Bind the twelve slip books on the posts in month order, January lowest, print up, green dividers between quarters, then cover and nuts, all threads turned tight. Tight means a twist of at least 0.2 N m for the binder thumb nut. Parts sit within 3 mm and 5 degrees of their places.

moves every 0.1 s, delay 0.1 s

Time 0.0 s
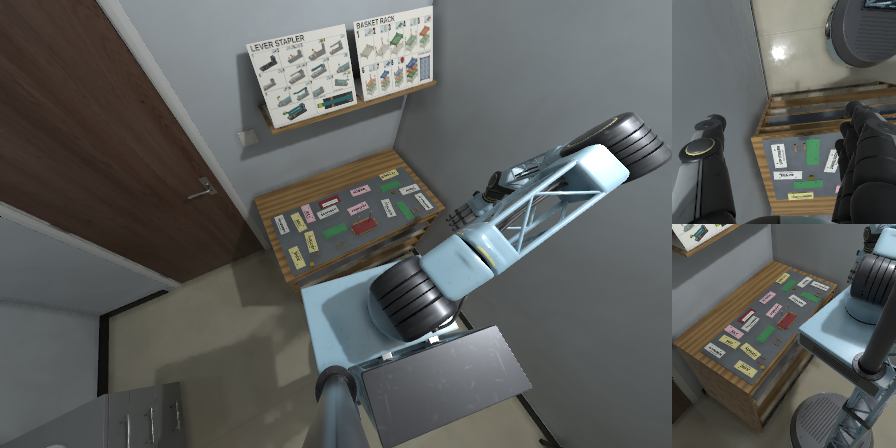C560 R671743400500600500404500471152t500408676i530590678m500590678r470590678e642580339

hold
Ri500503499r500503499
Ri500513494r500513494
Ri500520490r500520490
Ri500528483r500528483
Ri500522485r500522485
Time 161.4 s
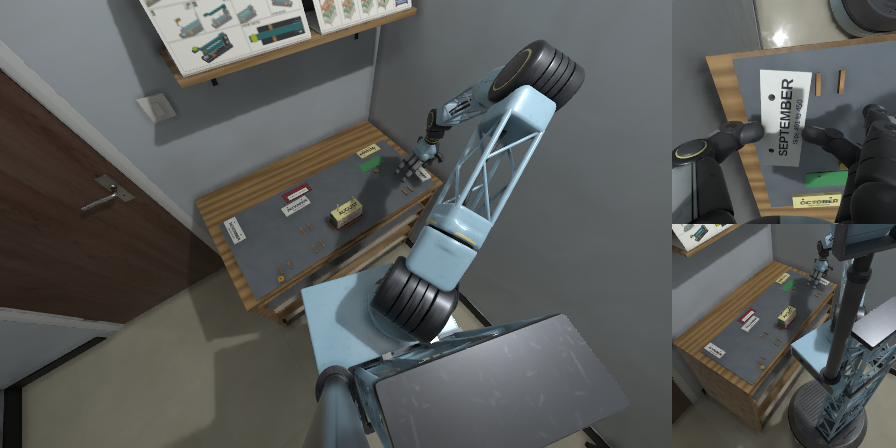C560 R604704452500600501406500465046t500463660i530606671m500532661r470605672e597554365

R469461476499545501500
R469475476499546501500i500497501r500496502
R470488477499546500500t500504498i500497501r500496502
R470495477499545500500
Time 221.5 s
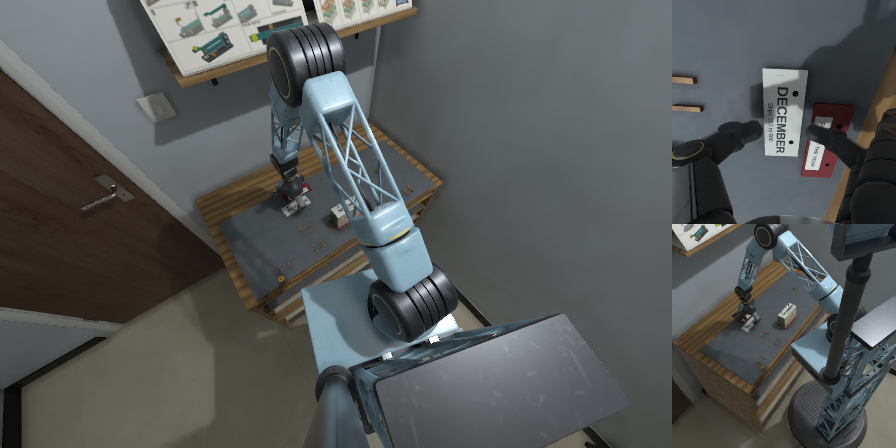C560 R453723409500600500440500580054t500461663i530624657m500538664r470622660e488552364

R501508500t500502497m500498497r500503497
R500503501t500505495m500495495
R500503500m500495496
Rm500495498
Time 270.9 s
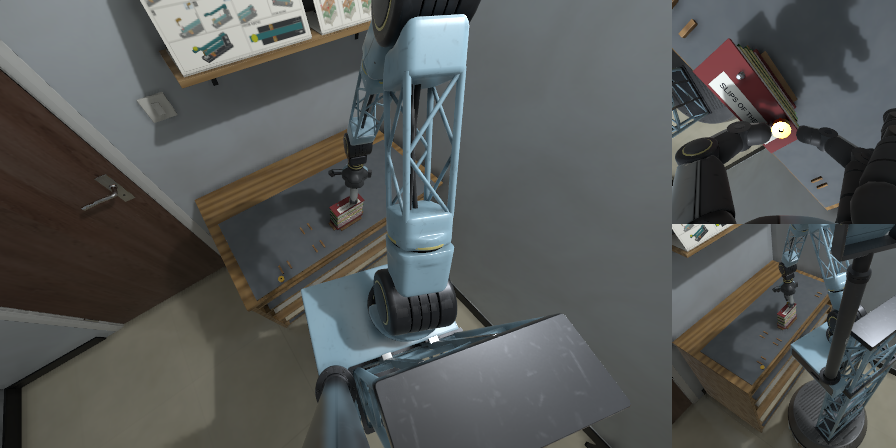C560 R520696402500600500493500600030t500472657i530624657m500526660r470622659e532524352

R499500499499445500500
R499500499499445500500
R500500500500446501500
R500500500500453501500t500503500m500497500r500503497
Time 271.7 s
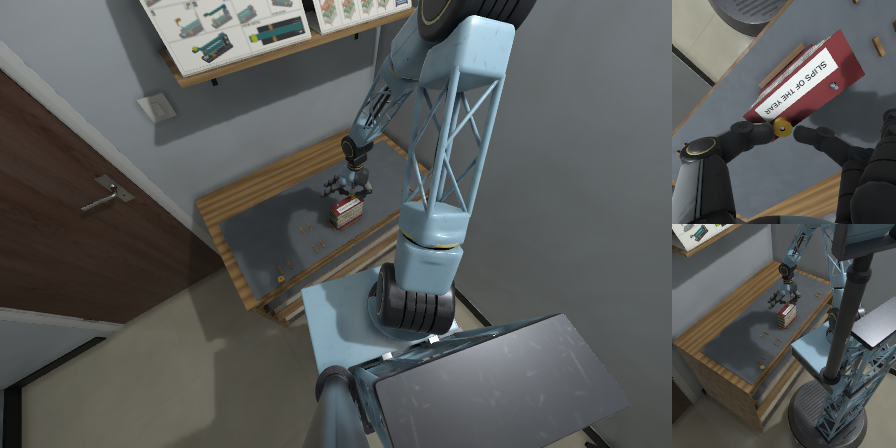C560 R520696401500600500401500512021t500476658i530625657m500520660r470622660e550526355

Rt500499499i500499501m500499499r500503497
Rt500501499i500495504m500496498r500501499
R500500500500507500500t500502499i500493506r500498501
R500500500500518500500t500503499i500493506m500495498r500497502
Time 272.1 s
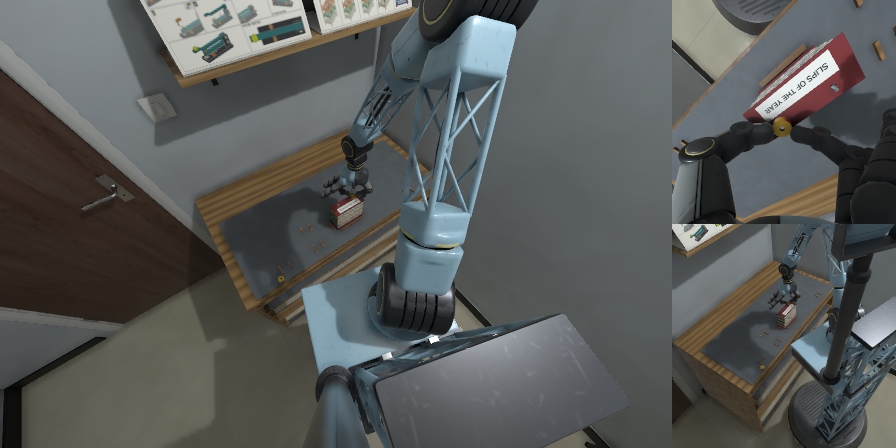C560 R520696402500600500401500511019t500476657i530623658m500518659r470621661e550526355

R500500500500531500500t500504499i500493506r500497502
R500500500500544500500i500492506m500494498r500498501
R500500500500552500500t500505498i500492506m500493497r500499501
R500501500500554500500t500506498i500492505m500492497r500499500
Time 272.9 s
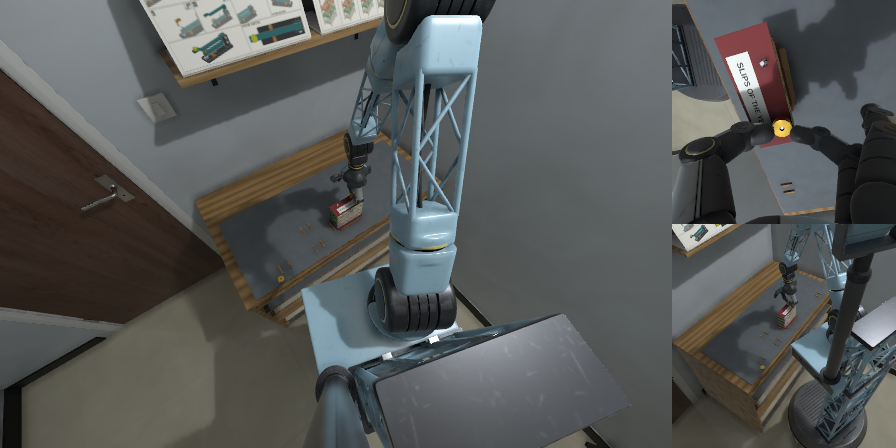C560 R520696402500600500478500598018t500476658i530605671m500517660r470609669e534524352

R500501500501554500500i500493503r500495503
R500501500501554500500r500496502
R500501500500554499500
R500501501500554499500
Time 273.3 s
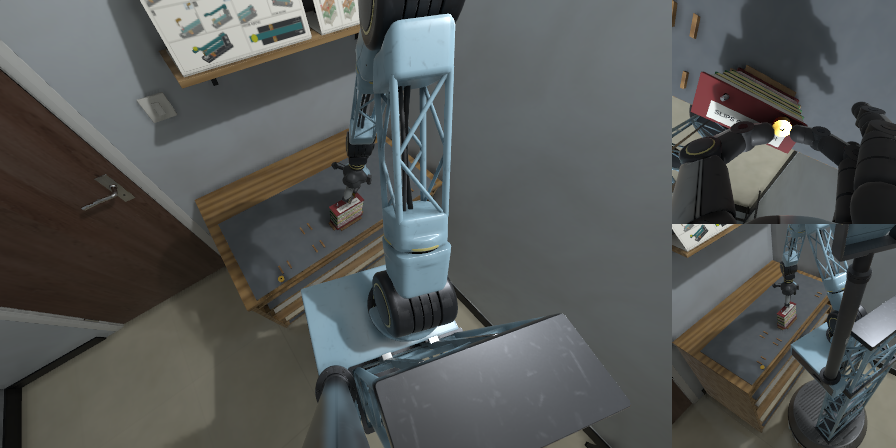C560 R520696401500600500556500583018t500476658i530596676m500517660r470602673e524524350

R500501500500555499500r500497501
R501501500501555500500e477504496
R501501501501554500500r500497501
R502501501500554499500r500497501
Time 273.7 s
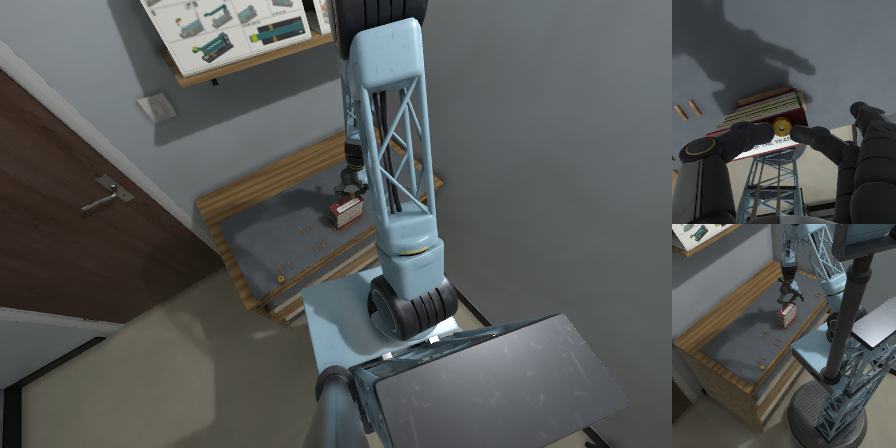C560 R520696401500600500599500517018t500476658i530595676m500517660r470598675e513525348

R501501501500555499500
R501501501501555499500
R501501501501554500500
R501501501500553500500
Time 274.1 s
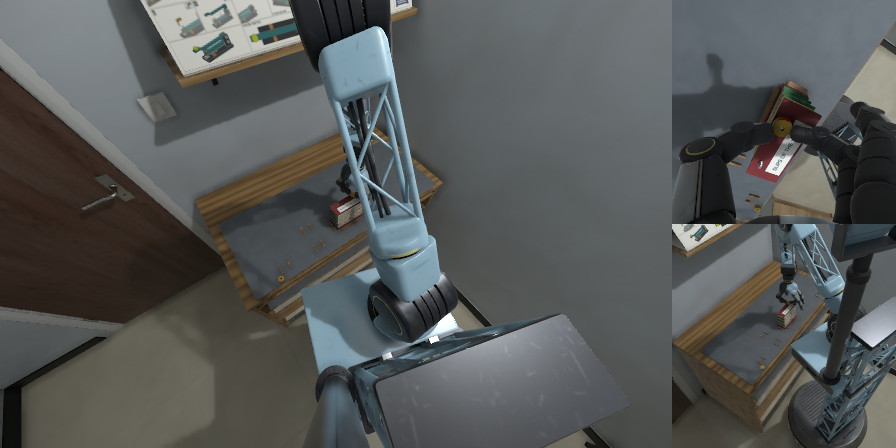C560 R520696400500600500580500440018t500476658i530595676m500517660r470595676e501527346

R501501502500547500500t500503499m500495498
R501501502500538499500t500499500m500499500
R500500501500526500500m500501500
R500501501500512500500t500498500
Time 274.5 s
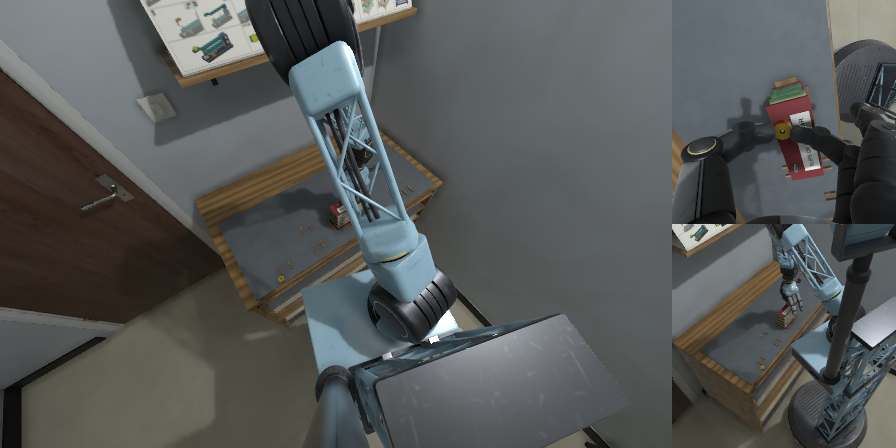C560 R521696401500600500523500403017t500477658i530595676m500517660r470595676e491531344

R500501500t500497500m500501500
hold
Rt500495500m500504500
Rt500494500i500514493m500509499r500514492
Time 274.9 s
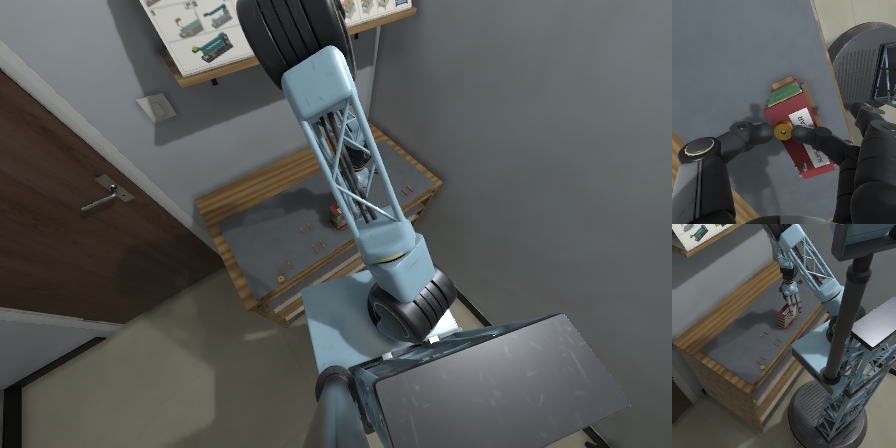C560 R520696401500600500513500401021t500475658i530595676m500519660r470595676e489532344

Rt500497500i500517491m500509499r500517491
Ri500520488m500505500r500517490
Ri500517488m500501500r500514490
Ri500513490r500513490
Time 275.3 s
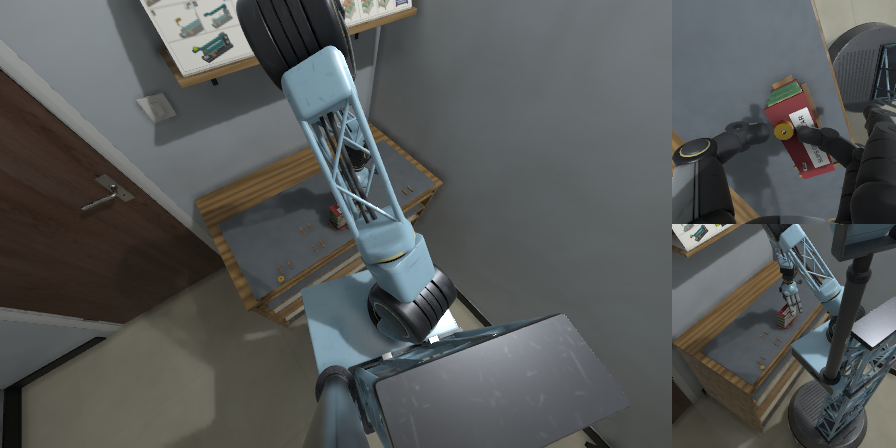C560 R520696401500600500513500401033t500471658i530611667m500528660r470610668e489532344

Rm500499500
Ri500504497r500506495
Rr500503498
Ri500501499
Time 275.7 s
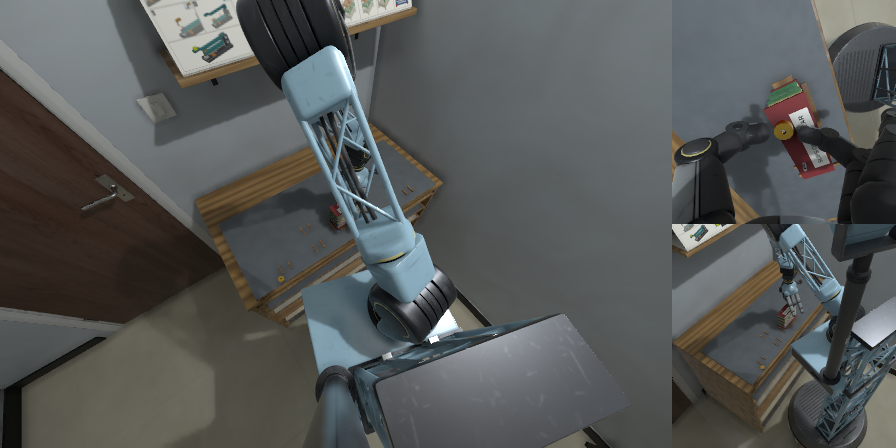C560 R520696401500600500513500401033t500471658i530624657m500527660r470623658e489532344

hold
R500497500t500501500m500499500
R500492500t500503499i500497502m500496499r500498502
R500490499500499500500t500501500i500501500m500499500r500499500
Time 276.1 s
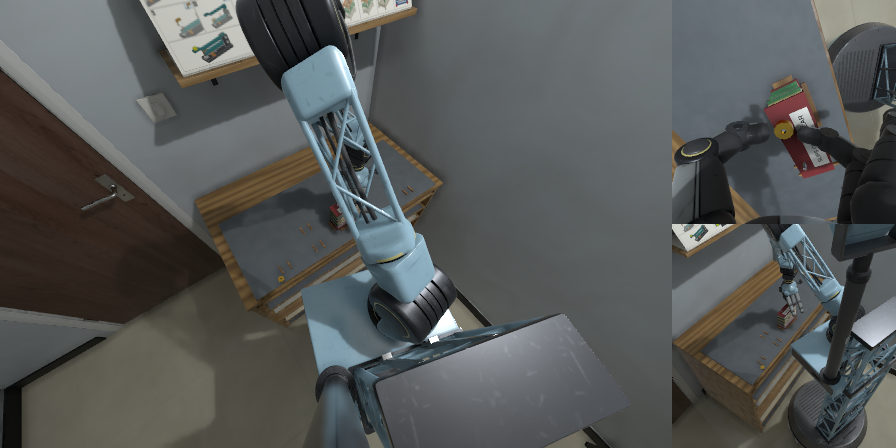C560 R520696400500600500513500401032t500471658i530624657m500526660r470625657e489532343

R499493498500497500500t500502499i500499501m500497499r500499501
R495497494500491500500t500500501i500502498m500501501r500502498
R488499487500480500500i500501499
R482499478500470500500i500501499r500503497
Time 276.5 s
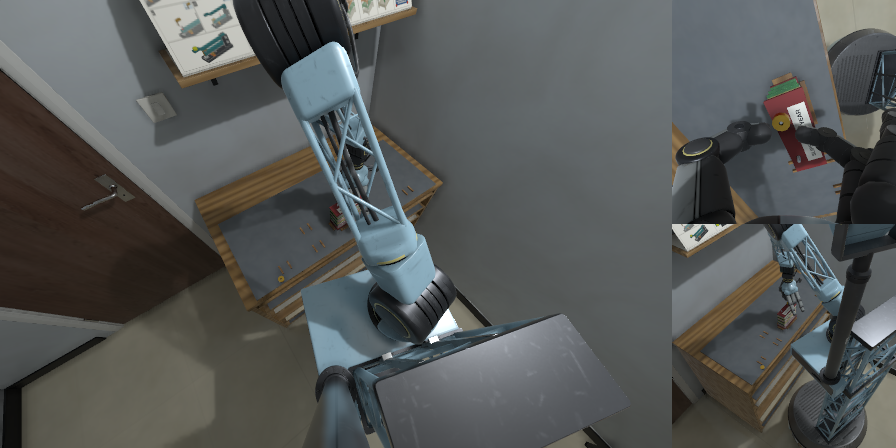C560 R519693399500600500523500403029t500472658i530624657m500524660r470623659e490529340

R476500471500461500500
R472500468500455500500r500503497
R471500467499452500500
R471500467499452500500
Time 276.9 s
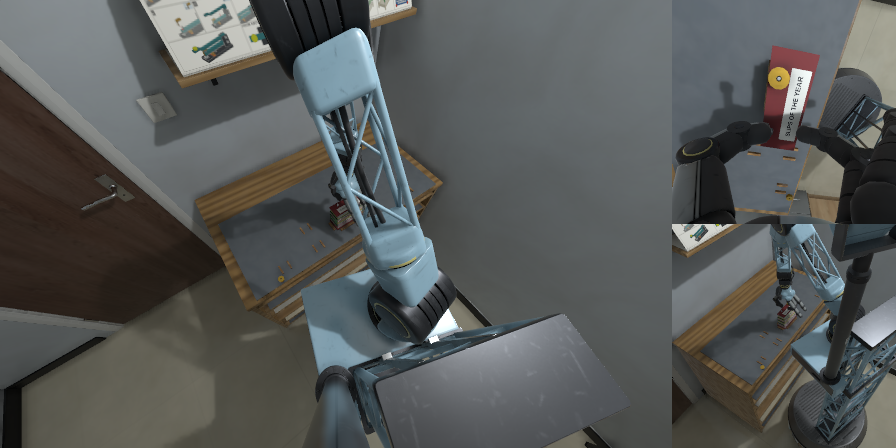C560 R508693386500600501574500433030t500472658i530625657m500525660r470622659e494523334

R471500467499453500500
R471499467500453500500
R471499466500453500500
R471500466499453500500
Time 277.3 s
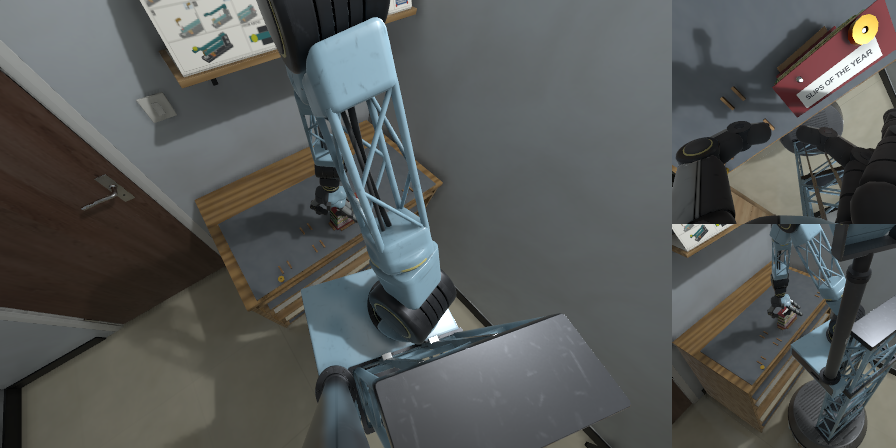C560 R496693372501600501600499498030t500472658i530625657m500525660r470622659e498518328

R471502467499453500500
R471505467499453500500
R471508467499453501500
R471512467499453501500
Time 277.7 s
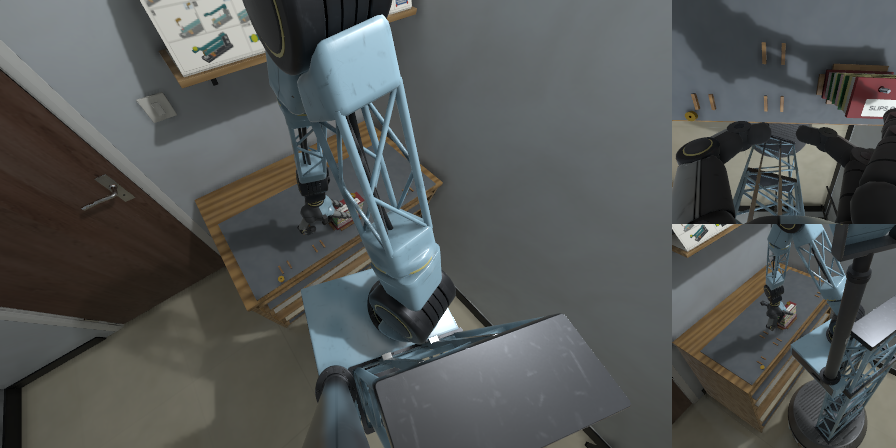C560 R483694358501600501577499564030t500472658i530625657m500525660r470622659e497516323

R471514468499453500500
R471515467499453500500
R471516466499453500500
R472515467499453501500
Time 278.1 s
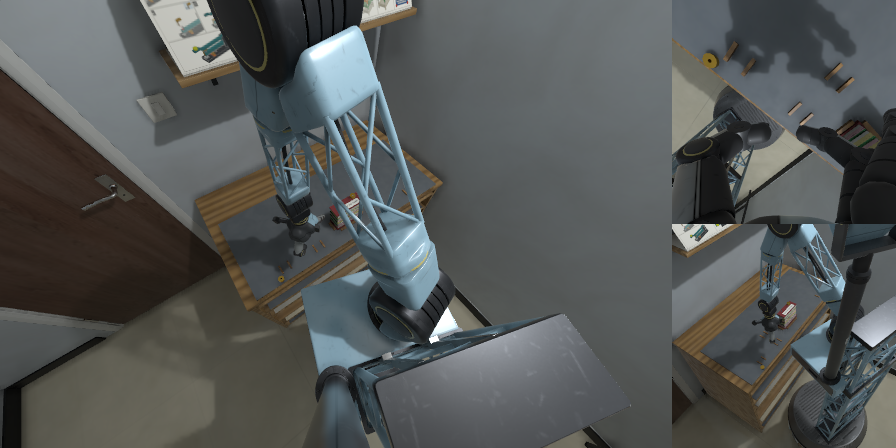C560 R471700344501600500516499599030t500472658i530625657m500525660r470622659e490519322

R472515466499453501500
R471515467499453501500
R471516467499453500500
R471515467500453500500
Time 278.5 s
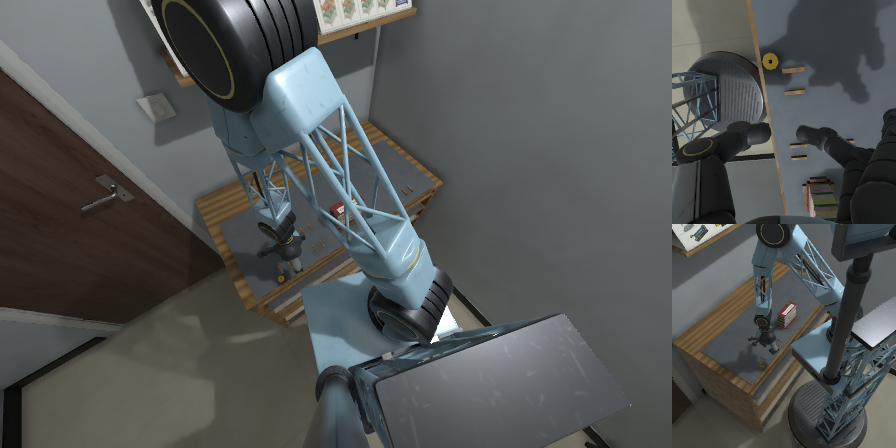C560 R459707329501600500447500585030t500472658i530625657m500525660r470622659e479524319

R473515468500454501500
R475514471499459501500
R480512477499467500500
R487509484500477500500
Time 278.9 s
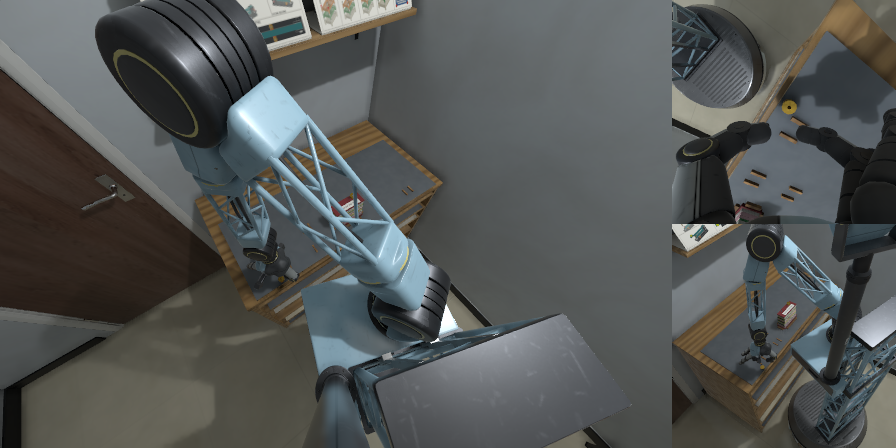C560 R447713316500600500406500535030t500472658i530625657m500525660r470622659e467530313

R493505491500488501500
R498502497500496501500
hold
hold
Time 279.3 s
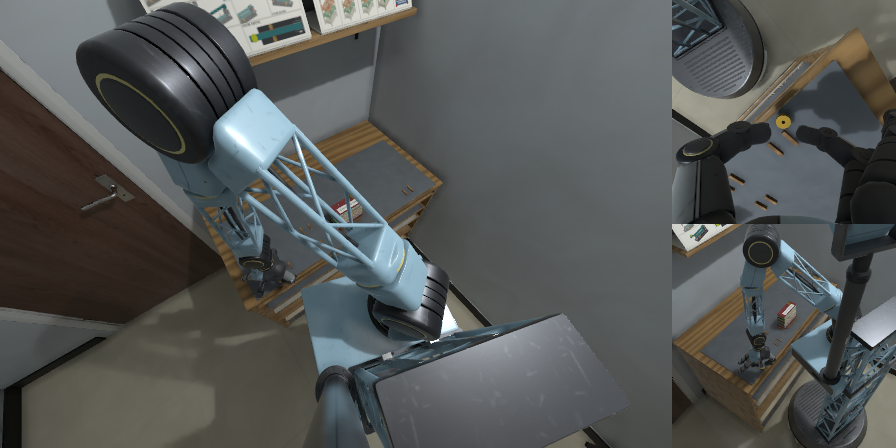C560 R445716313500600500402500519030t500472658i530625657m500525660r470622659e463532309

hold
hold
hold
hold
hold
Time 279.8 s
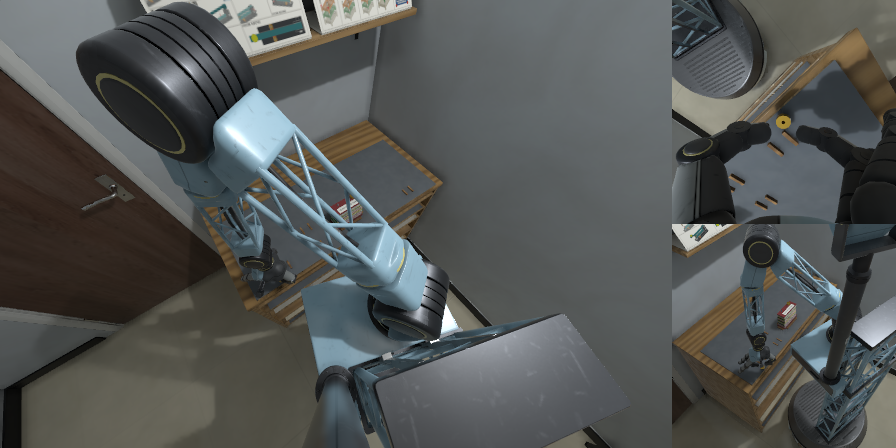C560 R445715313500600500402500520030t500472658i530625657m500525660r470622659e463532309

R500500502500497500500
R501501504500493500500
R503507507500490500500
R503515509500488500500
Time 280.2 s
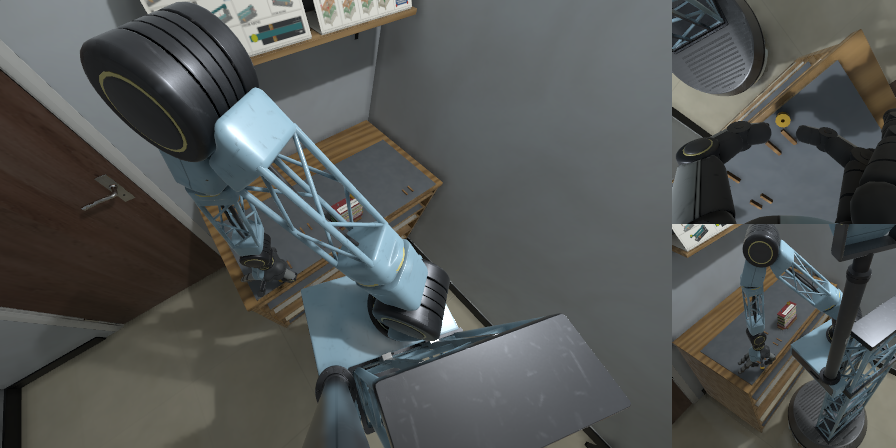C560 R445716314500600500401500513030t500472658i530625657m500525660r470622659e463532310

R502521507500491500500
R501522503500496500500
R501515501
R500507500t500502500m500498500r500502498
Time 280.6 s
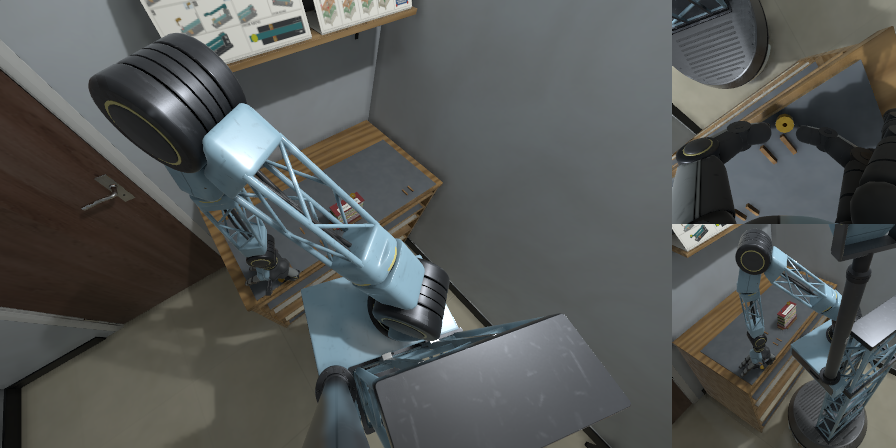C560 R446724316500600500400500502030t500472658i530625657m500525660r470622659e457539312

R500504500500500500500t500506500m500495500
R500503500t500509500m500491500
R500502500t500510500m500495500r500503497
Rt500503500m500495500
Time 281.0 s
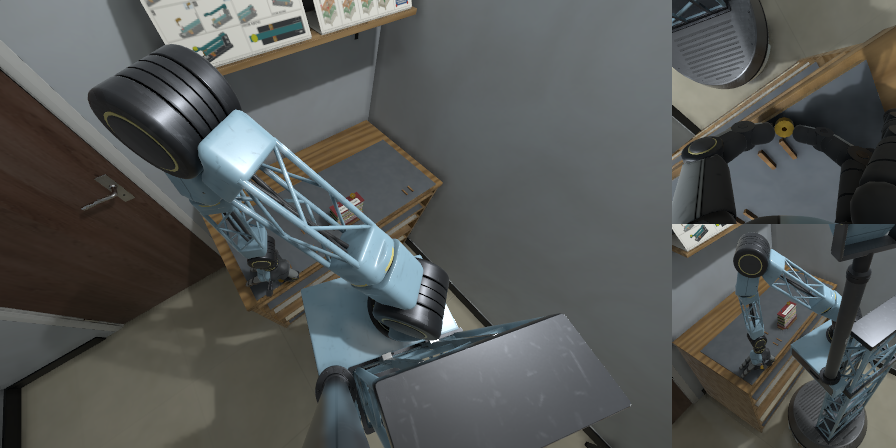C560 R446726316500600500400500502018t500478659i530625657m500520660r470621660e454542312

Rt500498499m500498499
Rt500499497i500496503m500494497r500502499
R500500500t500501497i500493506m500493496r500497503
R500495500i500492506m500495498r500493506
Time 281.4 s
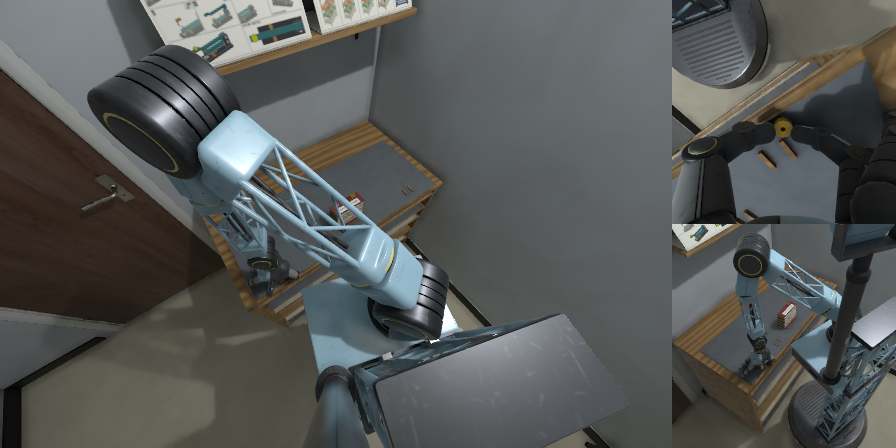C560 R446726316500600500400500502018t500477658i530621659m500518660r470621660e454542312

R501488501t500504498i500492506m500495498r500492506
R502474502500498500500i500492506r500492506
R504462505500495500500i500492505r500494504
R510457511500488500500i500492505m500494498r500498501
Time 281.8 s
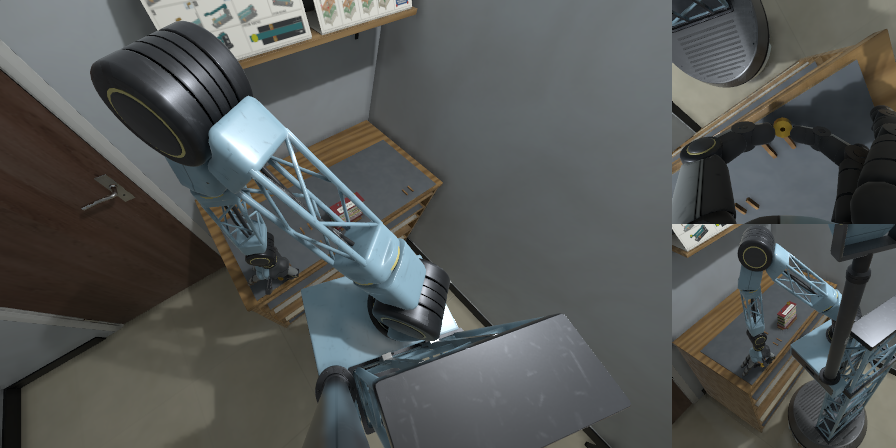C560 R446716317500600500400500499017t500477658i530612667m500518660r470608670e464533314

R516458518499482500500i500492505e556467521
R517463521499480500500i500493504e553472519
R516471520500481499500i500493504r500504497e544479515
R514478518500482499500i500493504e535485511
